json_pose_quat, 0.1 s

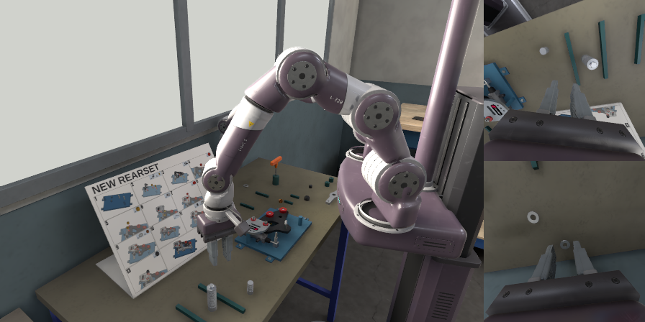R 580 -265 52, 4 -1 -100, 34 94 0, 36. L 432 276 101, 0 0 -100, 73 68 0, 27. Base. Camera 228 864 623, 23 -89 -39, -97 -25 0
{"right": {"position": [0.580, -0.265, 0.052], "rotation": [0.021, 0.174, 0.984, -0.003], "gripper": 0.036}, "left": {"position": [0.432, 0.276, 0.101], "rotation": [0.000, 0.398, 0.917, -0.002], "gripper": 0.027}, "base": [0.000, 0.000, 0.000]}

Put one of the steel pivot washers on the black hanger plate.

{"right": {"position": [0.581, -0.265, 0.045]}}
